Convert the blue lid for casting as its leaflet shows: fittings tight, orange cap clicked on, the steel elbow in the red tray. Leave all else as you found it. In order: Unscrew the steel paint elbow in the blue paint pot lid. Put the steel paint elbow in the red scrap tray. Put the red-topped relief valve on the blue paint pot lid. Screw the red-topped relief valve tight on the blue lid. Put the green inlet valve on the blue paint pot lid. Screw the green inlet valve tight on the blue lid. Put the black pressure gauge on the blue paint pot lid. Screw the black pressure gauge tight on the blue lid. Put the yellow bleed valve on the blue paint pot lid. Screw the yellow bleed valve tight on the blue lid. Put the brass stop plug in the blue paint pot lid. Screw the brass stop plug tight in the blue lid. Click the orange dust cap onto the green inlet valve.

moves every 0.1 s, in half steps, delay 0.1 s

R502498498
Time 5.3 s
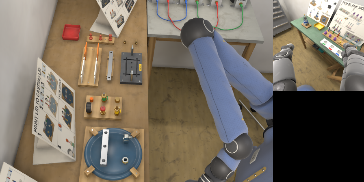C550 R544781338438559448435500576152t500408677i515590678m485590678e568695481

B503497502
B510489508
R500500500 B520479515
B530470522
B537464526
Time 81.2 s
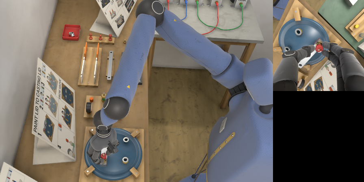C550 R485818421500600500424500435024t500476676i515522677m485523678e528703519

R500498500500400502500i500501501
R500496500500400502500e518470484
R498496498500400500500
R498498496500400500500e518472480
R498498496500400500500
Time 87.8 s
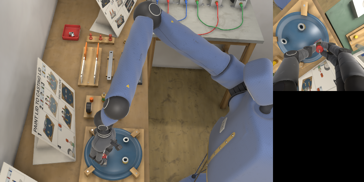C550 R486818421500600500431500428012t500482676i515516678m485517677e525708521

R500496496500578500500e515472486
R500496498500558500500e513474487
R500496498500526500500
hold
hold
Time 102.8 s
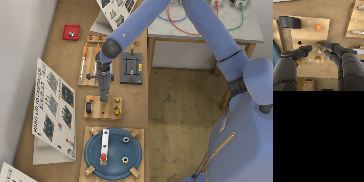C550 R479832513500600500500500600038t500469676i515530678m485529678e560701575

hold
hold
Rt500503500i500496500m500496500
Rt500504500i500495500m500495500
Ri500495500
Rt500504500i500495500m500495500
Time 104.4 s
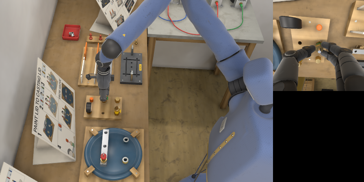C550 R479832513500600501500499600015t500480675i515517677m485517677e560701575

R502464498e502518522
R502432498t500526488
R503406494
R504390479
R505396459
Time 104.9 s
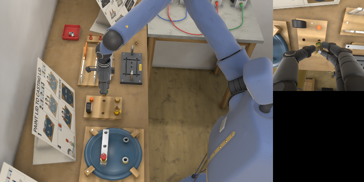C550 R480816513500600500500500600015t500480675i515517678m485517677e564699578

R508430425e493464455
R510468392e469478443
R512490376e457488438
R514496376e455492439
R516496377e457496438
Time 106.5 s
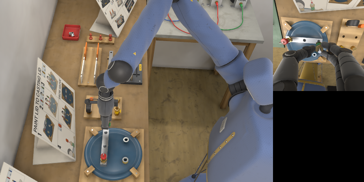C550 R485806456500600500500500600015t500480675i515517678m485517678e547689543

hold
R502514498
R502532496
R502540496
R502538498
R502528498
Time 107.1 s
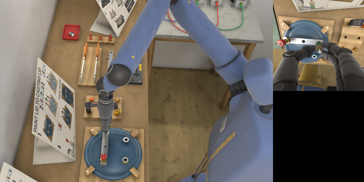C550 R485812455500600500500500600015t500480675i515517678m485517678e544692543

R502516496
R504504496
hold
hold
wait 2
R502500496498540500500
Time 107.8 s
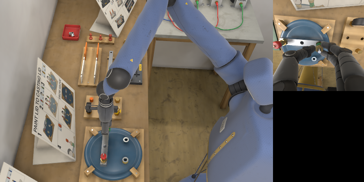C550 R485816455500600500500500600015t500480675i515517677m485517677e542695543

R500500496498582500500e487526513
R500500498498596500500
R500500498500598500500
R500500498500598500500e485528512
R500500498500596500500
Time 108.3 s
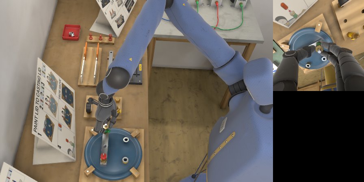C550 R485816455500600500561500579015t500480675i515517678m485517677e540700546

R500500498498596500500
R500500500498600500500e488528515
R500500500500598500500
R502500498500598500500
R502500498500598500500e489526511
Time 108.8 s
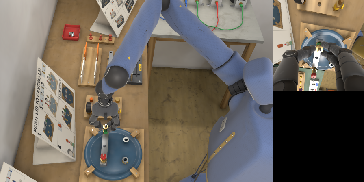C550 R485816456500600500600500501015t500480675i515517678m485517677e537706549

R502500500500598500500
R502500498500596500500
R502500498500596500500e493522511
R502500498500596500500e506492499
R504498498500592502500e508486497
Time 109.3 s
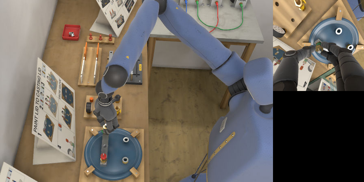C550 R485816456501600500562499422015t500480675i515517678m485517677e535712552

R504498498500590502500
R502498498500590500500e493518507
R502498498500590498500e492516503
R502498496500590500500e504490496
R502498496500592500500e506486495
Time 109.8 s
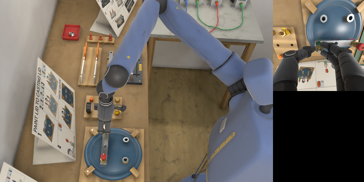C550 R485816457500600500483500401015t500480675i515517677m485517677e535712552

R502498496500590500500
R502498496500590500500e493518507
R502496496500590500500
R502494496500586500500e504492498
R502492496500578500500e523452485
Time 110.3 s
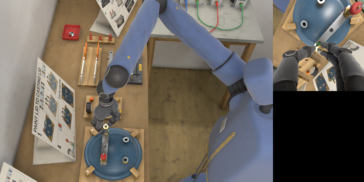C550 R486816456500600500415500448015t500479676i515517677m485517677e535712552

R502492496500564502500e528440479
R502490496500536502500e519464488
R500490498500512500500e506488497
R500492498e500500502
Re500500502
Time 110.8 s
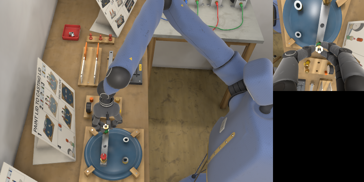C550 R486816456500600500400500491015t500479676i515517678m485517678e539703548

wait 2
R502496498t500518492i500486494m500486494
R502498498t500504499i500497499m500497499
R502498498500498500500t500499500i500501500m500501500
R502498498500494500500t500498500i500502500m500502500
R500498498500476500500t500497500i500503500m500503500
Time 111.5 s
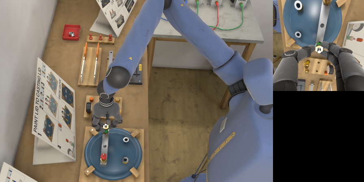C550 R486816456500600500401500490018t500477676i515518678m485518678e539703548

R500498498500454500500t500495500i500507500m500507500
R502498498500432500500t500493500i500509500m500508500e507486493
R502498500500414500500t500495500i500506500
R502498500500404502500t500499500i500503500e511478489
R500498500500404502500
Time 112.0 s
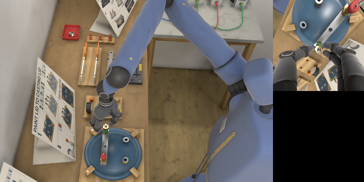C550 R486816456500600500423500437034t500470676i515527678m485526678e541700547

R500496498500406500500e511478487
R500498498502404500500
R500498498502404502500e510478485
R500498498500404500500
R500496498500402500500e512478485
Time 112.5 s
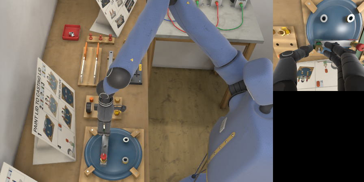C550 R485816456500600500502500400033t500471676i515527678m485527678e544693543

R500498498500402500500
R502496496500402502500e514476480
R500498496500402502500
R500496496500400500500e513474476
R502498496500400500500
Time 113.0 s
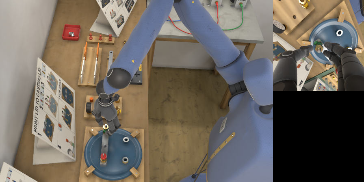C550 R485816456500600500581500441033t500471676i515527678m485527678e548686538

R502496496500400502500
R502498496500400502500e513476474
R502496496500400500500
R502496496500400500500e515476470
R502498496500400502500
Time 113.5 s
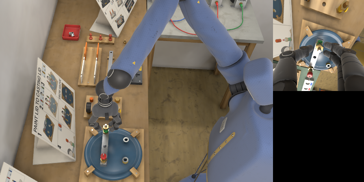C550 R485816455501600500595499531033t500471676i515527678m485527678e552678531

R504498496500400502500
R504496498500400500500e515476468
R504496498500398500500
R504498496500398502500
R504498498500400502500e516480466
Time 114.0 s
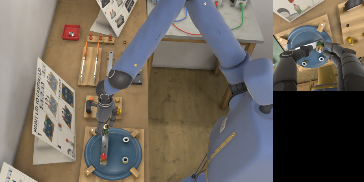C550 R485816455500600500529500596033t500471676i515527678m485527678e557671522

R504498498500402500500
R504496498500404500500e509488477
R504498500500416500500e491510513
R504498500500438500500e480524536
R502498500500468500500
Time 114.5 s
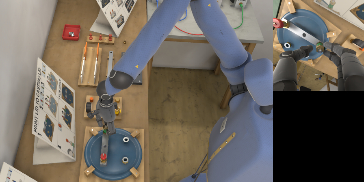C550 R486816455500600500448500585033t500471676i515527678m485527678e560667517

R502498498
hold
hold
hold
hold
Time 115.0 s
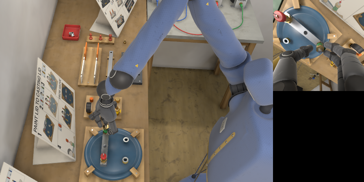C550 R486816455500600500441500581033t500471676i515527678m485527678e559669520

Rt500504500i500495500m500495500e489512513
R502498498500502502500e486518522
Ri500495500e484518522
R502498498500502500500t500504501i500495500m500495500e484518520
Ri500495500m500494500e484520518
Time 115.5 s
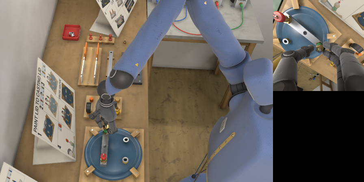C550 R486816455500600500442500581026t500475676i515522678m485525678e557671523

R502498496500502500500t500504500i500495500m500498500e484520518
Ri500495500m500499499e484520518
R504500496500502500500t500506498i500496499m500494498e484520518
R504500498500502500500t500517493i500488495m500485495e487514513
R502500498500508500500t500526488i500480491m500476491
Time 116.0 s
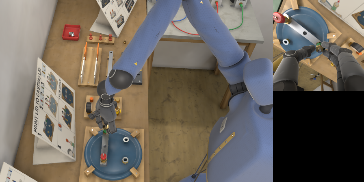C550 R486816455500600500443500582020t500479677i515519679m485524679e555675528

R502500496500542500500t500528486i500478490m500473490
R502498496500580500500
R500500496498598498500e479532529
R500500498498602498500m500473489
R500500498498602500500
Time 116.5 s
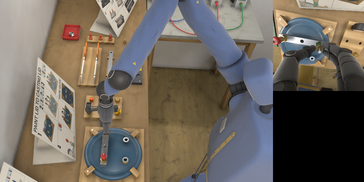C550 R485816455500600501498499600018t500480676i515517678m485524679e551679531

R500500498498602500500
R502500498498600500500e481534530
R502500498498602502500
R502500498498602502500e483532528
R502500498498600500500
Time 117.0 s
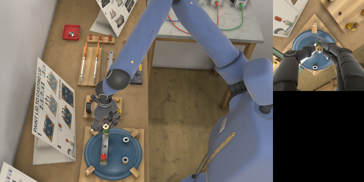C550 R485816456500600501580499560018t500480676i515517677m485524678e546687538

R502500498498600502500
R502500498498600502500e485532524
R502500498500602502500
R502500498500598502500e490524515
R502500498500594502500e495512511
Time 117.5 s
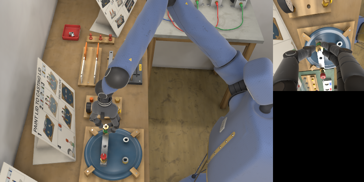C550 R485816456501600500596499471018t500480676i515517677m485524678e543695544

R502500498500590502500
R502500498500592502500e489522511
R502500498500596500500
R504500498502598500500e487524510
R504500498502596500500
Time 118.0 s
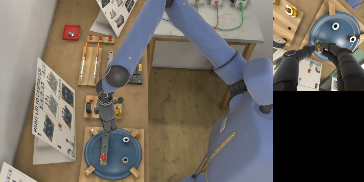C550 R485816457501600499540499408018t500480676i515517677m485524678e541700548

R504500496502598502500
R502500496502596500500e487524508
R502500496502596500500
R502500496502598500500e488522503
R502500496502598500500
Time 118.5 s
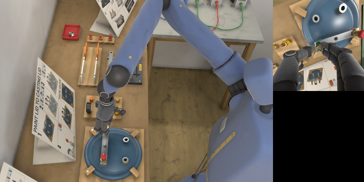C550 R486816457500600499453499412018t500480676i515517677m485524678e538706551

R502502496500596498500e488522503
R502502496500596498500
R502502496502586498500e501490494
R502502496502572498500e512466483
R502502498502546498500
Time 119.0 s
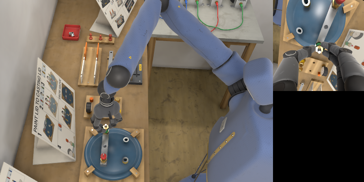C550 R486816456499600500403499477018t500480676i515516677m485524678e537708551

R502500498500518498500
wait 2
Rt500517493i500488495m500483494
Rt500503499i500498499m500497499
Rt500499500i500501500m500501500
R502500500500494498500t500498500i500502500m500503500e500498500
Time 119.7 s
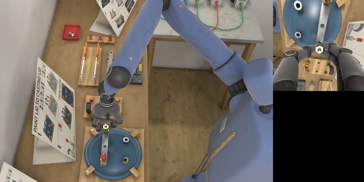C550 R486816456499600500400499491019t500479676i515518678m485524678e538705550

R502500500500476500500t500497500i500503500m500504500e504494498
R502500500500454500500t500494500i500508500m500507500
R500500500500430500500t500494500i500509500m500506500e506488495
R500498500500414500500
R502496498500406500500i500503500m500499500e509480491
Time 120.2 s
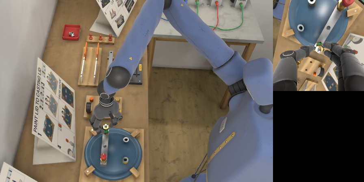C550 R486817456500600500413500451034t500472676i515526678m485531678e539703549

R500496498500404500500m500497500
R500496498500404502500m500496500e511478489
R500498500502402502500
R498496500502402500500m500499500e510478485
R498498498500404500500
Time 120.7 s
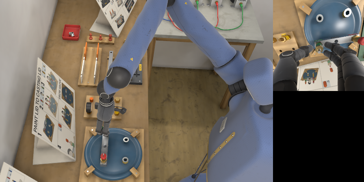C550 R486817457500600500485500401034t500471676i515528678m485528678e542696546

R498498496500404500500e510478485
R500498498500402500500
R502496496500402500500e512476481
R500498496500402502500
R500498496500402502500e512476479
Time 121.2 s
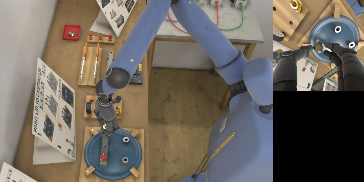C550 R485817457501600500569499428034t500471676i515528678m485528678e546690541

R502498496500402500500
R502496496500400500500e513474474
R502498496500400502500
R501496494500400502500
R502498496500400500500e513476472
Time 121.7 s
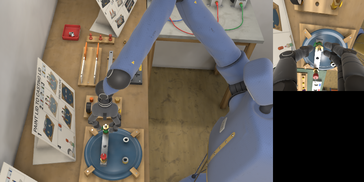C550 R485817456500600500599500513034t500471676i515528678m485528678e550682534

R502496496500398500500
R504496496500398502500
R504498496500398502500e517476472
R504498496500400500500
R504496498500398500500e517476468
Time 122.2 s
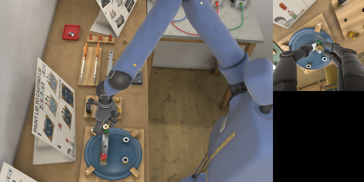C550 R485817455500600500547500588034t500471676i515528678m485528678e554675526

R504498498500398500500
R506498497500400502500
R506498497500404500500
R504496500500414500500e495506509
R502496500500434500500e480526538
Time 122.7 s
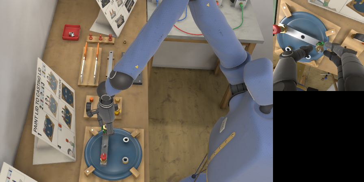C550 R486817455500600501457499590034t500471676i515528678m485528678e559668518

R500500502500466500500
R502500498500490500500
hold
R504496496
hold
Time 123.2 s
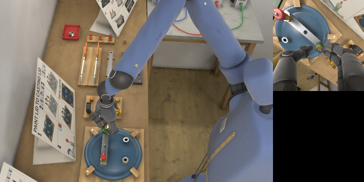C550 R486817455500600500438500578034t500471676i515528678m485528678e557671522

hold
hold
hold
Rt500504500i500496500m500495500e489512511
R502498498500502500500e484518520
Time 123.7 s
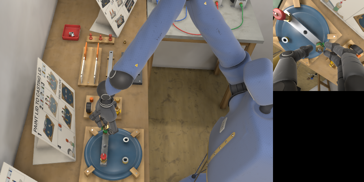C550 R486817455500600500438500579034t500471676i515528678m485528678e557671522

Rt500504500i500496500m500495500e484520522
R500498498t500504500i500501500m500495500e486520518
R502498498500502500500t500504500m500495500e484520518
Rt500504500m500495500e484520518
Rt500499500m500495500e484520518
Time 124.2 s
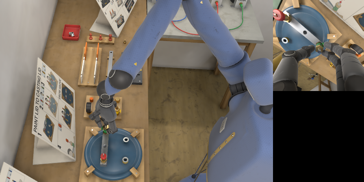C550 R486817455500600500440500580023t500477676i515526678m485520678e555675528

R502498498502502500500t500504498i500496499m500496498e486520516
Rt500514495i500489497m500489496
R502498496500510500500t500523490i500482494m500483492
R500498496500544500500t500525489i500482494m500480492
R500498498500580500500t500520491i500484495m500483493
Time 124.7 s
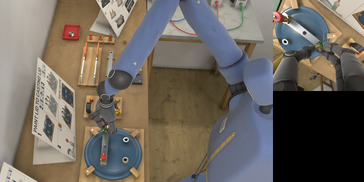C550 R486817455500600500446500584019t500480676i515524677m485518678e552678531

R498498498500596500500t500523490i500481494m500481492e479530525
R498498498500602500500t500525488i500479493m500479491
R498498498500602500500t500527487i500478492m500478490e480530522
R498498498498600500500
R498498498498600500500
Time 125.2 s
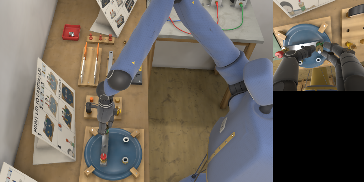C550 R485817455500600501533499594018t500480676i515524677m485518678e548685536

R498498500498600498500e483532524
R500498500498602500500
R500498500498600500500
R500498500498598500500e485530524
R500498500498596500500
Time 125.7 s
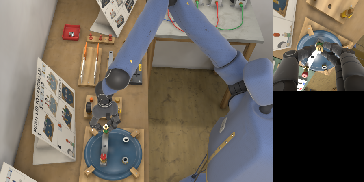C550 R484817456501600500596499528018t500480676i515524677m485518678e543693542

R502498500500590502500e493516513
R502498500500592502500e497510510
R502498500500594502500
R502498500498596502500e490526521
R502498500498594502500
